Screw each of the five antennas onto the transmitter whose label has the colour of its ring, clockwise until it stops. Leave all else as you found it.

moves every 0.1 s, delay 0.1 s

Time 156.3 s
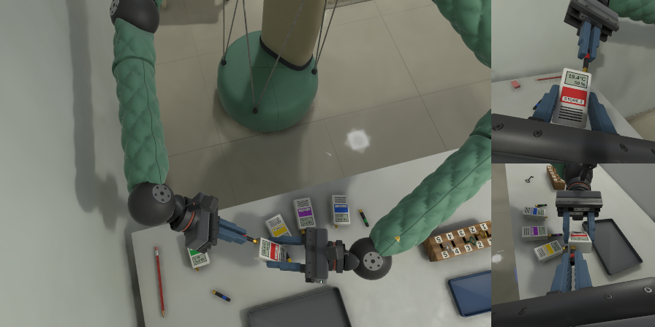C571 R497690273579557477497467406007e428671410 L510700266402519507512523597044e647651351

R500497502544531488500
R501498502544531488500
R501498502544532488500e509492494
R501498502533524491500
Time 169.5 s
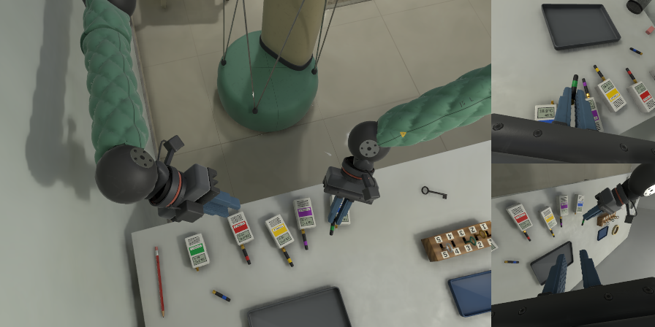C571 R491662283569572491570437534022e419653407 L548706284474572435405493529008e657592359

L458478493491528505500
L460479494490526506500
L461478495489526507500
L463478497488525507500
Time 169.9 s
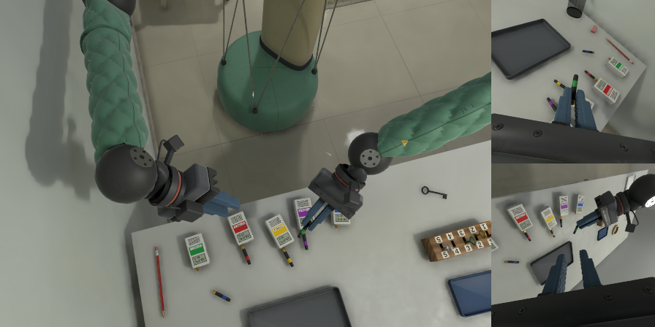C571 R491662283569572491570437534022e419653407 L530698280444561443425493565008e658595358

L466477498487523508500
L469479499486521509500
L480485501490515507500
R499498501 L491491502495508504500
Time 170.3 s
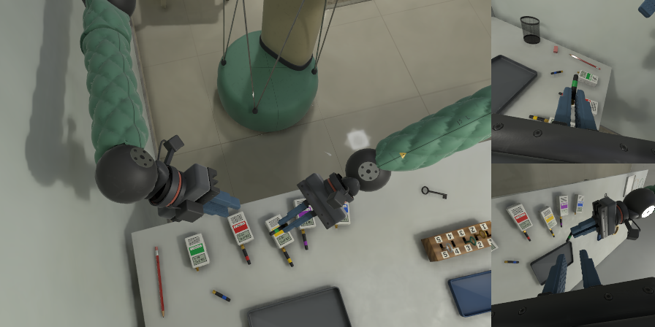C571 R491662283569572491570437534022e419653407 L516689278422544455450500587008e660608358

R498498501 L496494503497504502500
R498498501 L497495503497503502500
R498498501 L498495502497503502500
R499498501 L498495503497503502500
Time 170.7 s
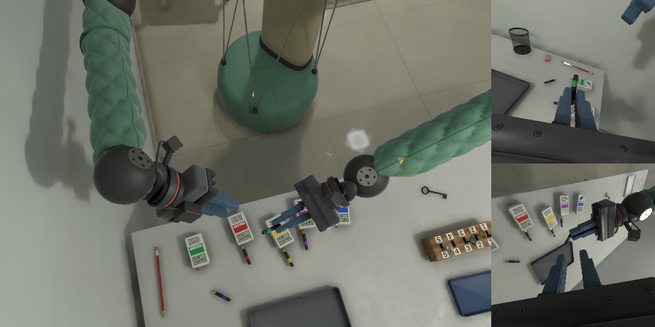C571 R490662283569572491570437534022e419653407 L513688278418539459456503590008e660615358

R499498501 L499497504497503502500
R499498501 L498497505497504502500
R499498501 L497495505497504503500
R499498501e510495495 L497495504497503503500e499515498
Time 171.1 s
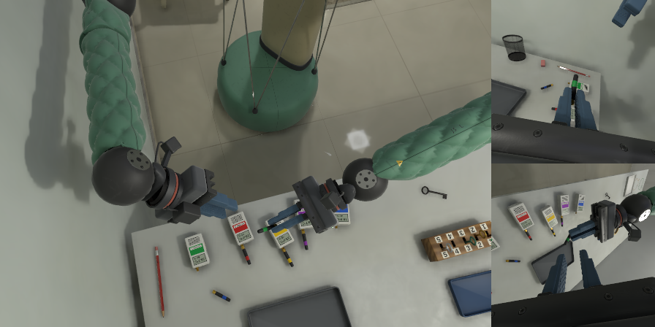C571 R490662282569572491570437534022e419653407 L511686278415536462461506592008e660619358

R499499501 L497495504497503503500e497511497
R498497501 L495494502495504503500
R495504498 L486494502491508507500
R493503494 L477483500485512512500e487534490
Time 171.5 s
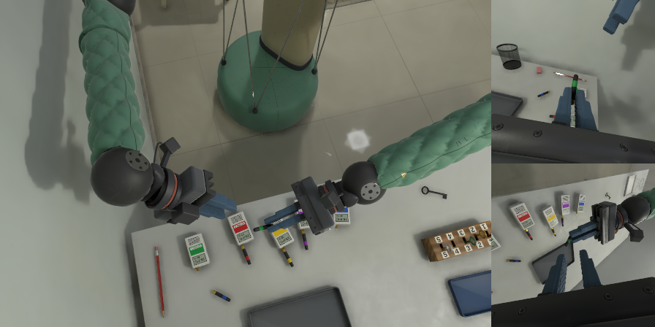C571 R489662282569572491570437534022e419652407 L508684278411530465466509594008e660622357

R494506493 L475479500483513514500e485542489
R497507495 L478480501483513514500e483543489
R501505498 L484484502487509510500
R503503501 L490487503492505507500
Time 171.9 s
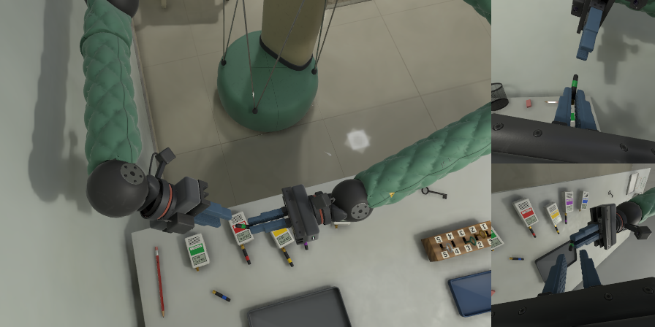C571 R487666278569572491570437534022e421651406 L498677277403506478480526595008e655634354

R502500502 L496493504496503504500
hold
R500498502
hold
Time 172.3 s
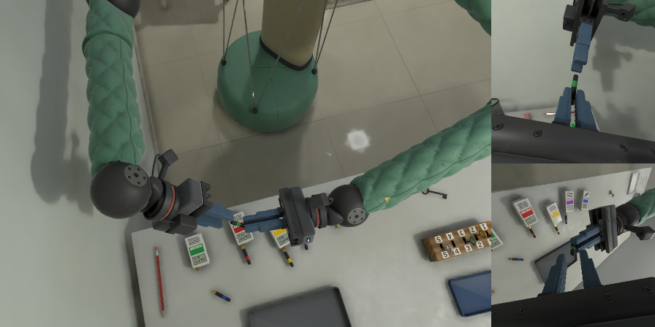C571 R488666278569572491570437534022e422652406 L496675277402500482483530594008e653639353

hold
hold
R502499501
R504501501
R506505501
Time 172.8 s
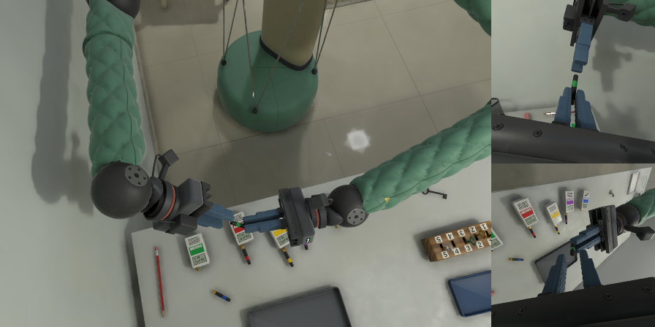C571 R488667278569572491570437534022e422652406 L496675277402500482483530594008e653639353

R508507500
R510508500
R510508500
R507506501
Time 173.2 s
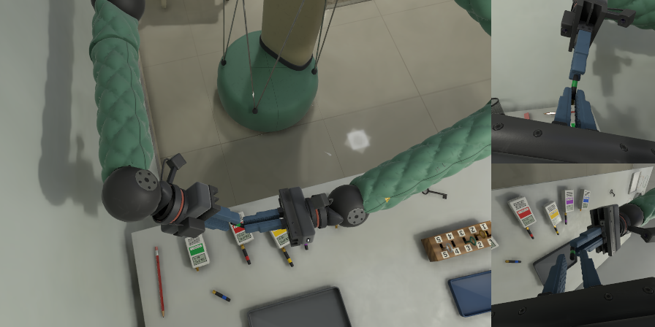C571 R492670278569572491570437534022e425653405 L496675277402500482483530594008e653639353

R504503501
R502501501 L500498502
hold
R500498502
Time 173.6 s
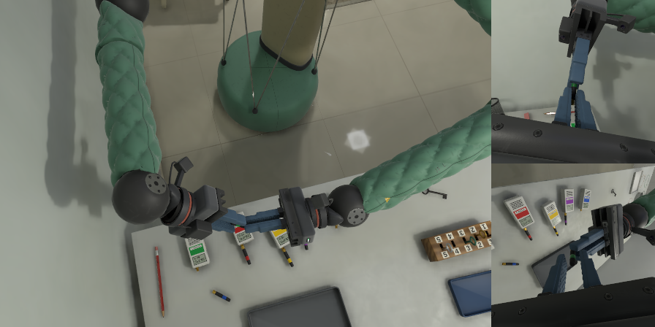C571 R494673277569572491570437534022e427655405 L496675277402500482483530594008e653639353

R500498502500500500478
hold
hold
hold
hold
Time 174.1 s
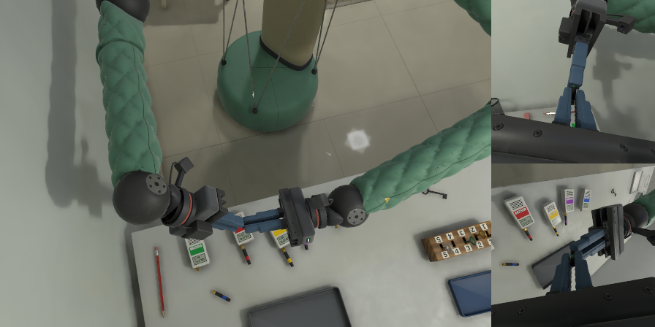C571 R494673277569572491570437534007e427655405 L496675277402500482483530594008e653639353

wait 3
L500498502500499500514
hold
L501498502500500500500
L501498502
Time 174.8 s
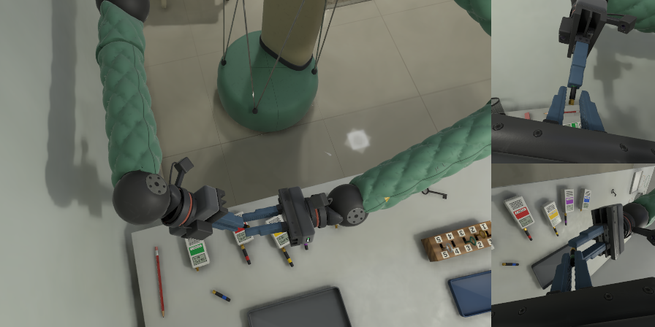C571 R494673277569572491570437534007e427654405 L496675277402501481482530594022e653639353

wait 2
L502498502
L504499503
R499497502 L508500503
R498496503 L512501503
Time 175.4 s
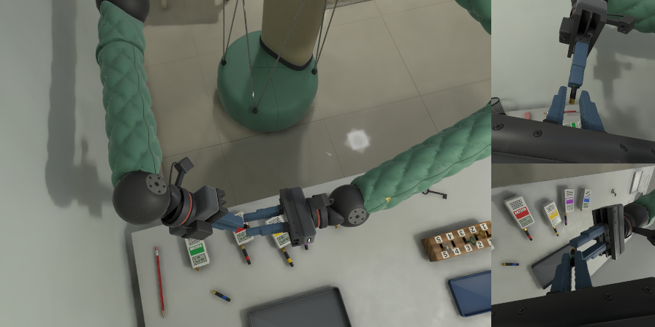C571 R494673277569572491570437534007e427655405 L497675277402501481482530594022e654638353

R497494503 L512503502501498498538
R495492503499499500500 L508507500503495496500
R494490503496496500500 L500510496505492494500
R494488503491491501500 L491513494507490492500
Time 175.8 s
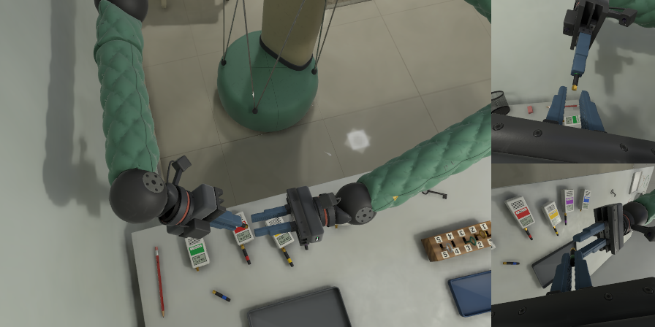C571 R493671277569572491570437535007e426654405 L501677277403504478480528594028e656634354

R495486503485485502500 L484515493509487491500
R498484503479478503500 L481516491510485491500
R500483503474473504500 L480517490511483492500e481537491
R501482503471470504500e508486494 L480515490510481493500e477543491
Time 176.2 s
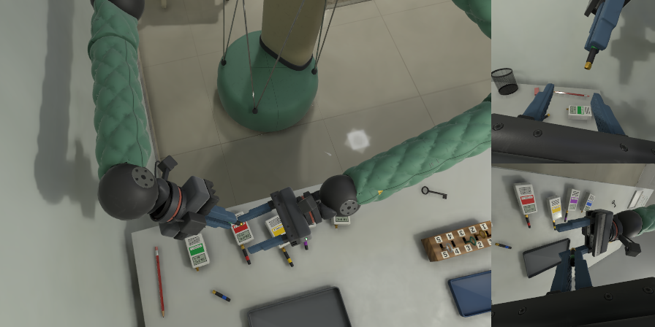C571 R490666278569572491561449561007e424652405 L495685272409520463466519592060e652642353

R501482504470469504500e508486494 L481516492510481494500e473548492
R501482504470469504500e509487494 L482515493510480495500
R501482503469468504500 L482515495510479496500
R501483503468468504500 L482515496510478497500e458562498
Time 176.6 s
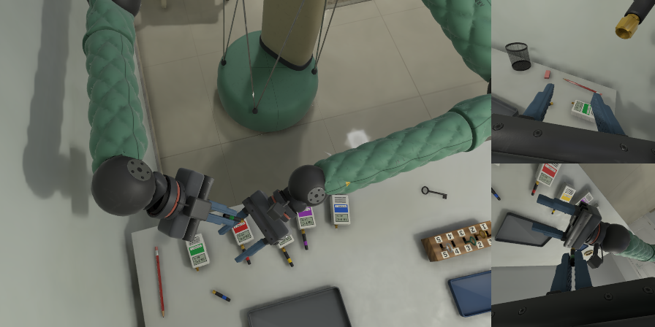C571 R491660279569572491525488596007e423649404 L487692267425534443443509582060e643661350

R501483504469468504500 L483515497510477498500e452563500
R501482504469468504500 L483515498510476499500e448558500
R501481503469468504500 L483515499510475499500e443553500
R501483503469468504500 L483515502510474499500
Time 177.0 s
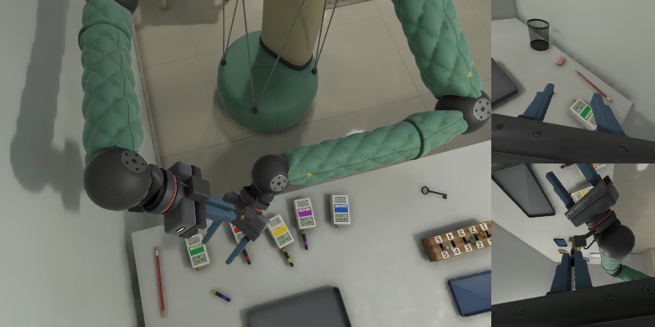C571 R491653279569572491477533592007e423646404 L480700265448546428419500559060e625685350

R501483504469468504500 L484514504509473499500
R501483504469469504500 L485514506509473499500
R501483503471471504500 L485515508509471499500
R501485503475475503500 L485515510508470498500
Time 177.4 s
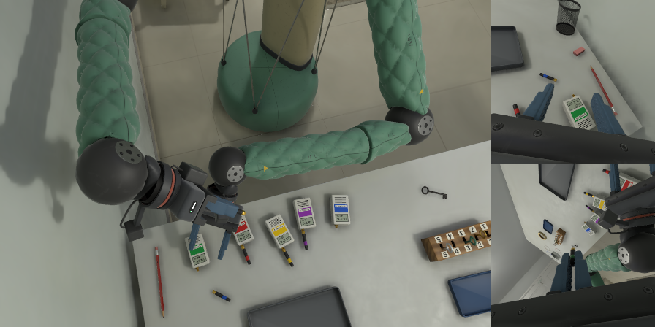C571 R492646280569571491440564547007e424644403 L473707266478558422403495523060e601702350

R501489503481480503500 L486514512508471498500
R500492503487487502500 L487511512507474497500e437517504
R501494502493493501500 L490507510505480497500
R500497502497497500500 L493504508503486498500
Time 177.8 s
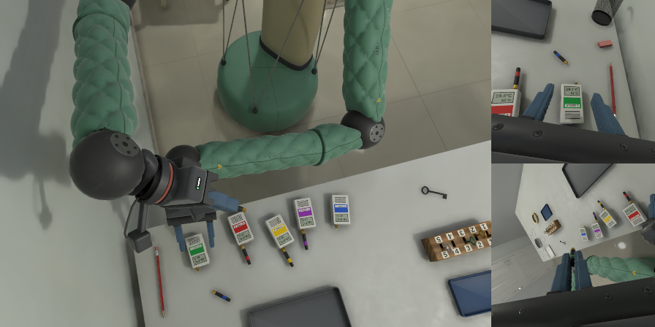C571 R492642280569572491429570507007e424642403 L468714270512568427402497481060e574712352

L497502505502492499500
R501498502 L499500503501497499500
L500498501
R500498502
